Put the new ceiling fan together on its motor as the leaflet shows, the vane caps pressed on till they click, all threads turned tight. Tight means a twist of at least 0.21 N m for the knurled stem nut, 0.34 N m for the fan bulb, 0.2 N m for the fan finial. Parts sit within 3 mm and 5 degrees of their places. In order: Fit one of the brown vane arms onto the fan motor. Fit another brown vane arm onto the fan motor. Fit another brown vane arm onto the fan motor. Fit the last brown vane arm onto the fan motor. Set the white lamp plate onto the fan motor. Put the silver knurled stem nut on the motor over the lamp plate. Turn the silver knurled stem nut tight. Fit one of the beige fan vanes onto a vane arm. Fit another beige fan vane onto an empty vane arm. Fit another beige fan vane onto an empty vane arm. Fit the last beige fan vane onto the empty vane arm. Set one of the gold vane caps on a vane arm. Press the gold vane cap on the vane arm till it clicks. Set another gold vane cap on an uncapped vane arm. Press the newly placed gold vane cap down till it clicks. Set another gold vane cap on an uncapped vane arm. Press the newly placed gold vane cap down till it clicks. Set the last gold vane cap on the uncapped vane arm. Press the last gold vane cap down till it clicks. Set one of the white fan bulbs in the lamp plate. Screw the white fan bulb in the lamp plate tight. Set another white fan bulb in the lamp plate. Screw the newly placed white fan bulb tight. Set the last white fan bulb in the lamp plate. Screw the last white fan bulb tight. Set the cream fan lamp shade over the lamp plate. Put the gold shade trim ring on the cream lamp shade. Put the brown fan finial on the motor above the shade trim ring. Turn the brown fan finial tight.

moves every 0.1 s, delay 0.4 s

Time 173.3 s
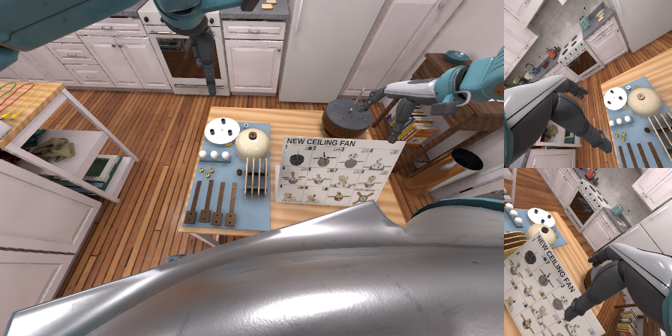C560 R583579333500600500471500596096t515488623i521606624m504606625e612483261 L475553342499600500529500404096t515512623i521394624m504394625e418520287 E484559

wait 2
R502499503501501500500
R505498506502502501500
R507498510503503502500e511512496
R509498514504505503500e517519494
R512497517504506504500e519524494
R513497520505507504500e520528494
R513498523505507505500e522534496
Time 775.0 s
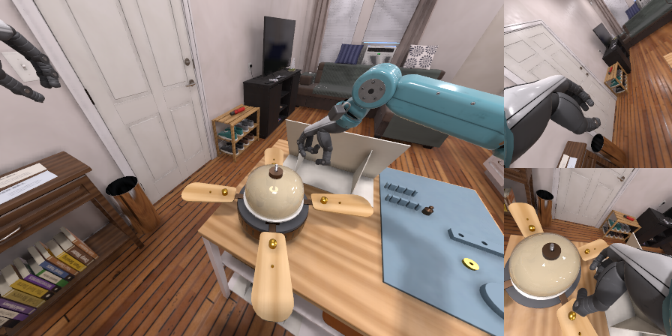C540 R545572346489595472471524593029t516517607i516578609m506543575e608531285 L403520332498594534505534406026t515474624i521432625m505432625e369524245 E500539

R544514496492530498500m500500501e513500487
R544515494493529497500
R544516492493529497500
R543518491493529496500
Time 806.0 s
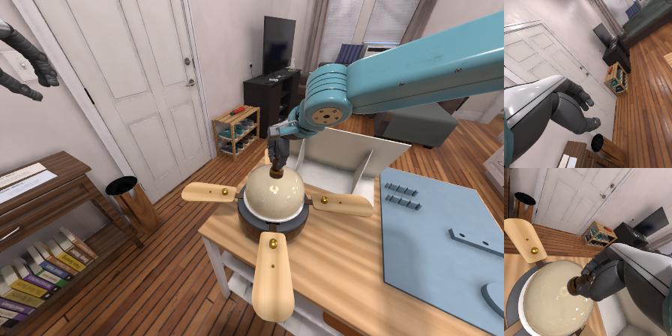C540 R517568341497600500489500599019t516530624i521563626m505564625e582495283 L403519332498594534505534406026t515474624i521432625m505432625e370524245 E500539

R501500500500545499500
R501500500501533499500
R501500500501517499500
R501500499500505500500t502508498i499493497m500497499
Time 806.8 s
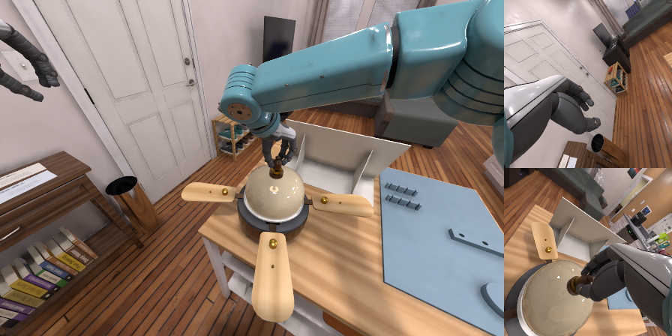C540 R517568342501600503584498555019t515529624i521562626m505564625e557503292 L403519332498594534505534406026t515474624i521432625m505432625e370524245 E500539

R500500500500494500500t500499500i500501500m500501500
R500501500499482500500t500499500i500501500m500502500
R500502499498468500500t500498500i500502500m500503500
R500502499498455500500t500498500i500502500m500503500e541496494
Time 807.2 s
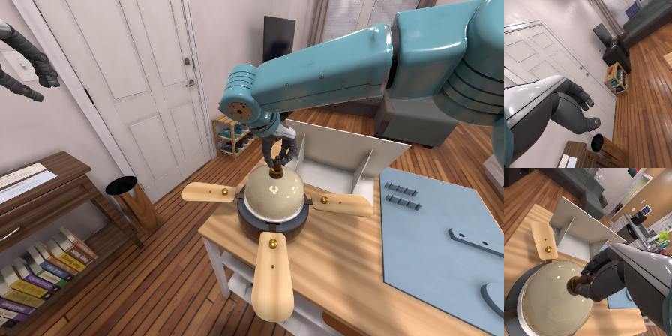C540 R517568342500600503584498555020t516529624i521563625m504563625e557503292 L403519332498594534505534406026t515474624i521432625m505432625e369524245 E500539

R501502499499447500500i500502500
R501502499499444500500i500503500
R501501499499444500500t499499500m500501500e552514492
R501501499499445500500
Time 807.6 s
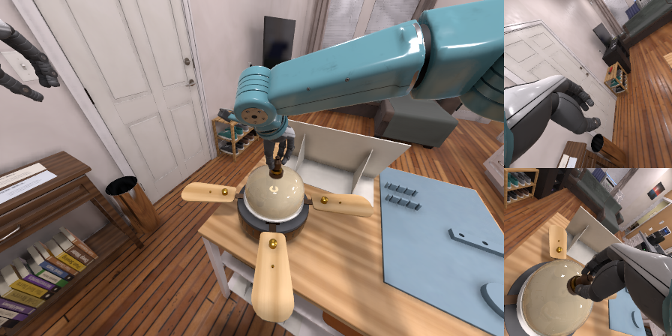C540 R516569341500600501553499585024t516527624i521566625m504566625e568502291 L403519332498594534505534406026t515474624i521432625m505432625e369524245 E500539

R501500500500448501500
R501500501500451501500
R501500501500454501500
R500500501500454501500e510542509
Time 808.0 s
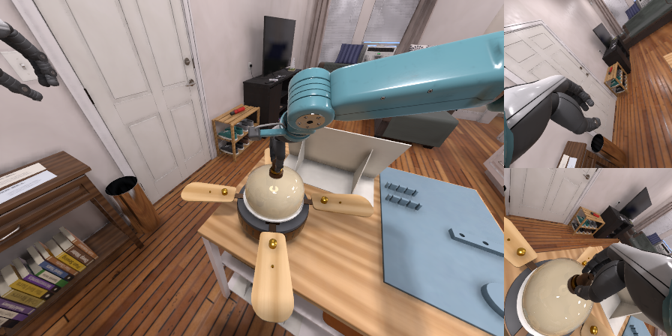C540 R517569341501600499474501596028t516526624i521568626m504568625e589507288 L403519332498594534505534406026t515474624i521432625m505432625e369524245 E500539

R500500501500453500500e500550515
R502501501500452500500
R501501500500448500500
R500501500501448500500
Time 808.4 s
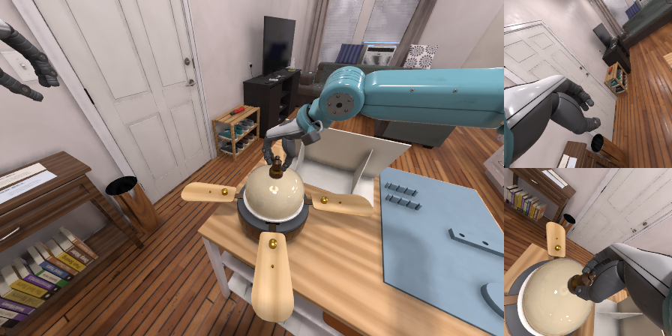C540 R517569341500600500418500557028t515525624i521569626m504568625e598521290 L403519332498594534505534406026t515474624i521432625m505432625e369524245 E500539

R499500501501454500500
R499500500501467500500
R500500499500483500500
hold
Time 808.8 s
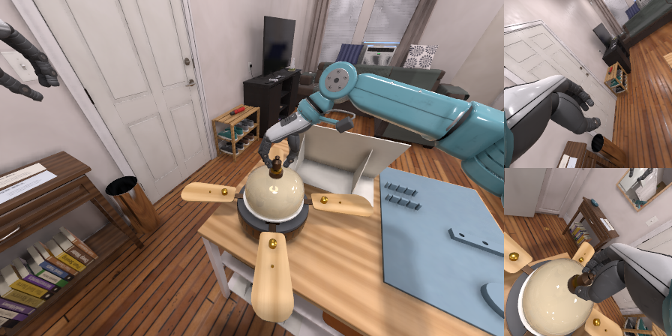C540 R517569341499600499401499488028t515525624i521569626m504568625e589534297 L403519332498594534505534406026t515474624i521432625m505432625e369524245 E500539

hold
hold
R499500501t500504500i500495500m500495500
Rt500505500
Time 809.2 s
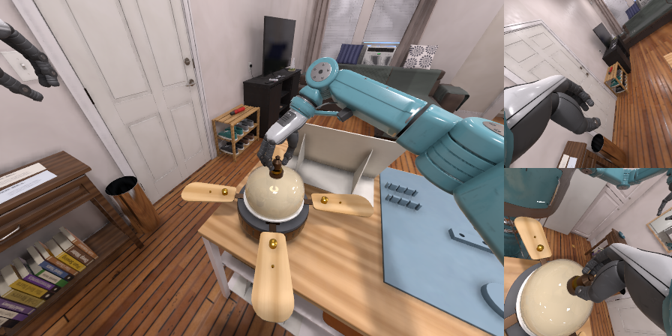C540 R517569341499600499409498458028t515525624i521569626m504568625e580535300 L403519332498594534505534406026t515474624i521432625m505432625e370524245 E500539

Ri500494500m500495500
Rt500501500i500494500m500495500
Rt500502499i500498499m500499499
R501500500501503499500t500507498i499495498m500498499
R501500500500514499500t501513497i499493497m500497498
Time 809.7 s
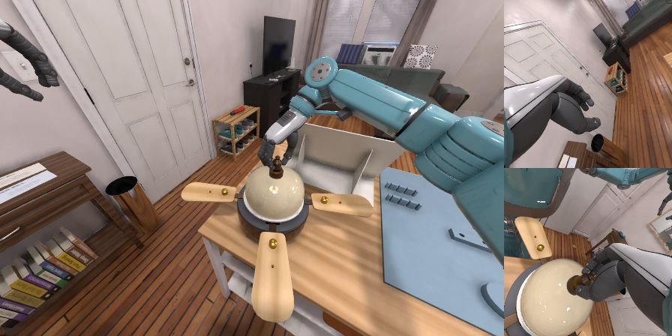C540 R517569341499600499409499458022t515528624i521565626m504565625e579535300 L403519332498594534505534406026t515474624i521432625m505432625e369524245 E500539

R501500500500527500500t501513497i499492498
R500500500500542500500i500491498m500495498e538493485
R500500500500551500500
R500500500500552501500
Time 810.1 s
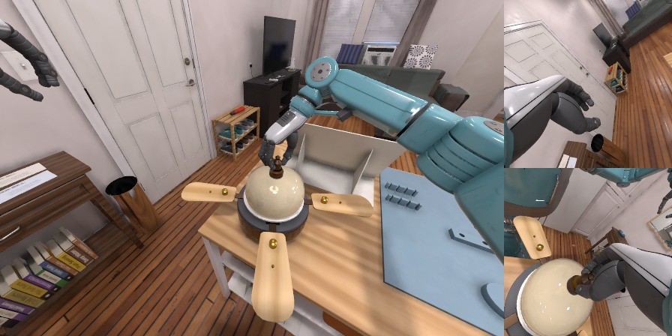C540 R517569341500600500406500466019t515529624i521563625m504563625e582535299 L403519332498594534505534406026t515474624i521432625m505432625e370524245 E500539

R500500500500549501500e520478485
R500500500500547500500
R500500500500547500500
R500500500500549500500
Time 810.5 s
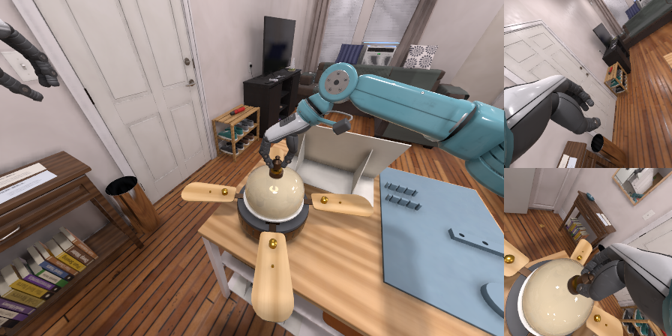C540 R517569341500600499405501532018t515530624i522563626m504563625e597531293 L403519332498594534505534406026t515474624i521432625m505432625e369524245 E500539

R500500500500552500500e477475504
R500500501500555500500
R500500501500557499500
R500500501500557499500e451485511
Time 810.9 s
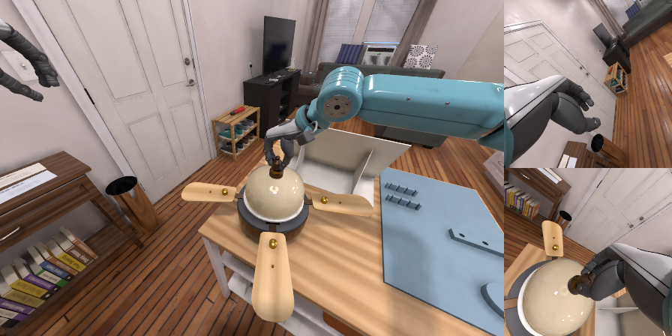C540 R517569341500600499440501580018t515530624i522563626m504563625e598523290 L403519332498594534505534406026t515474624i521432625m505432625e370524245 E500539

R500500500500556499500
R501500500500554499500
R501500500500546499500e458501506
R500500499500534499500
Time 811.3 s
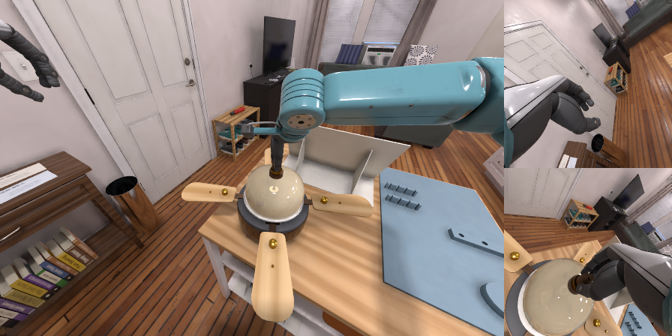C540 R517569341499600499516501599018t515530624i522563626m504563625e585514293 L403519332498594534505534406026t515474624i521432625m505432625e369524245 E500539

R500500499500518500500
Rt502510497i499493497
R500500499500500500500t502512496i499492497
hold
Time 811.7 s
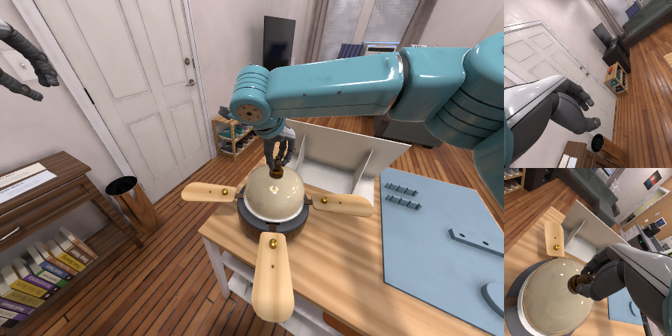C540 R517569342500600499581501559018t515530624i522562626m504563625e562513297 L403519332498594534505534406026t515474624i521432625m505432625e370524245 E500539

Rt501508498i499495498m500497499
Rt500502500i500499500m500499500
R500500499500495500500t500499500i500501500m500501500
R500500499500483500500t500498500i500501500m500502500
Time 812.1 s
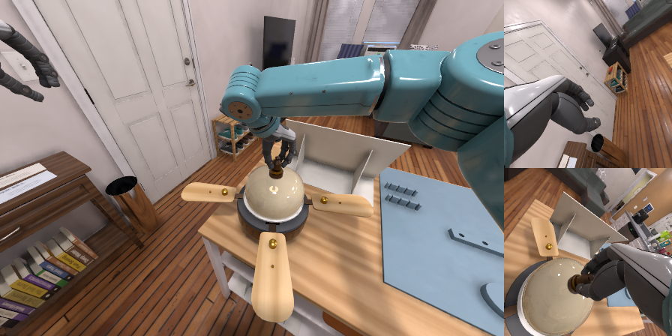C540 R517569341500600500584500555018t516530624i522563625m504563625e561513297 L403519332498594534505534406026t515474624i521432625m505432625e369524245 E500539

R500500500500469501500t500498500i500502500m500502500
R501500500500455501500t499497500i500502500m500503500e541495493
R501500499500447501500i500502500m500503500
R500500499500444500500i500503500
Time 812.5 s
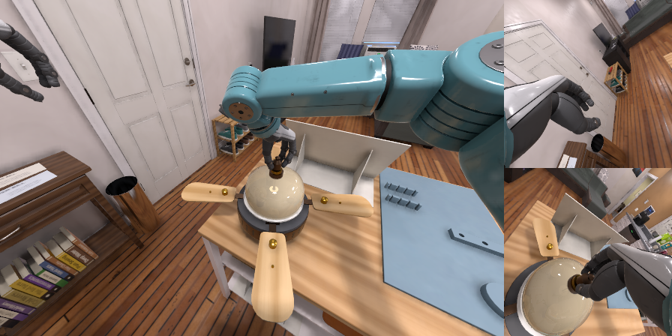C540 R517569341500600500578500563021t516529624i522565626m504564625e564513297 L403519332498594534505534406026t515474624i521432625m505432625e370524245 E500539

R500500499500444501500e549512488
R501500500500444501500i499501500m500501500
R501499500500445501500
R501500500500449501500
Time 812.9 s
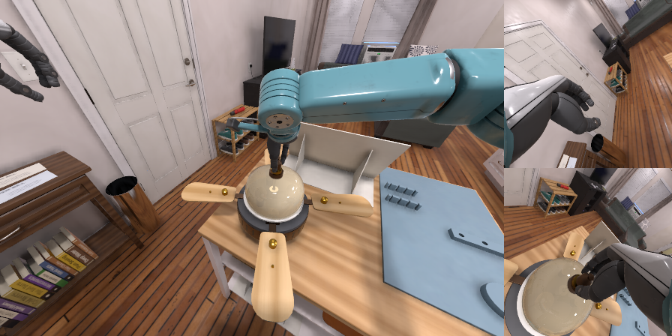C540 R517570341500600499516501599027t515526624i522567626m504567625e582513294 L403519332498594534505534406026t515474624i521432625m505432625e369524245 E500539

R501500501500452501500
R500500501500453501500
R500500501501453500500e494531510
R501500501501451500500e483535515
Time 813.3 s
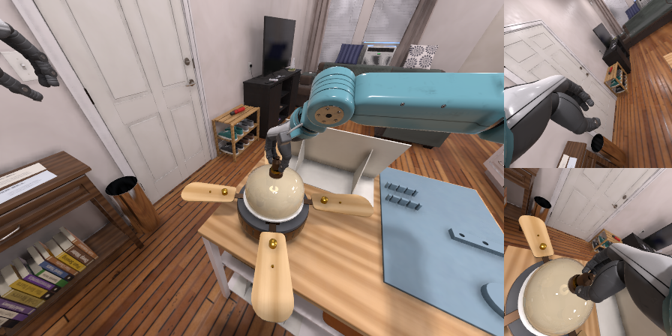C540 R517569341500600499441501581028t515526624i521568626m504568625e597521290 L403519332498594534505534406026t515474624i521432625m505432625e369524245 E500539

R501501501500447500500
R500501500500448500500
R499500500501456500500
R500500500501469500500
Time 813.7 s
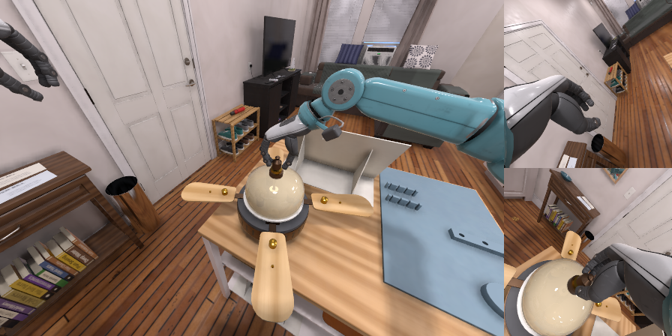C540 R517569341500600500406500533028t515526624i521568626m504568625e598530292 L403519332498594534505534406026t515474624i521432625m505432625e369524245 E500539

R501500500500484500500
hold
R500500500
hold
